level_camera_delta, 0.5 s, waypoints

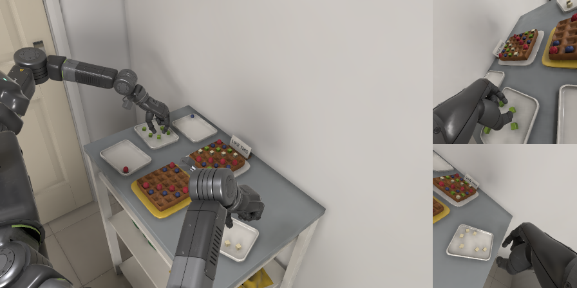R 87 653 516, 0 100 0, 74 0 67, 12, tips 15 27 125, 15 66 126, 6 44 74, -10 40 66, -22 39 60. L -169 785 1022, 0 100 1, -100 0 -4, 9, tips 16 -30 124, 15 -64 125, 6 -44 74, -10 -40 66, -21 -39 60. Base. Camera 827, 4 63 77, 100 -6 0

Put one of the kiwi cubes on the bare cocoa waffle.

R500500500500500500499t500500500i500500500m500500500r500500500l500500500 L499519498500498500499t500500500i500500500m500500500r500500500l500500500 B500500500
